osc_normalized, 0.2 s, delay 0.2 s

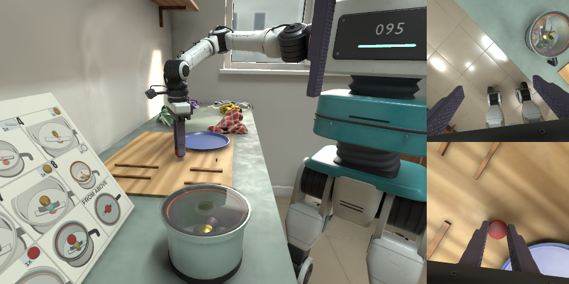R 303 -490 41, 0 0 -100, -47 -89 0, 34. L 465 45 301, 0 0 -100, 0 -100 0, 128. Base. Camera 786 82 334, -71 -62 -33, -66 75 1

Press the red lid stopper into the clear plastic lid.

[0.152, 0.215, 0.104, 0.000, 0.000, 0.000, 0.99, 0.000, 0.000, 0.000, 0.000, 0.000, 0.000, -1.00, 0.000, 0.000, 0.000]
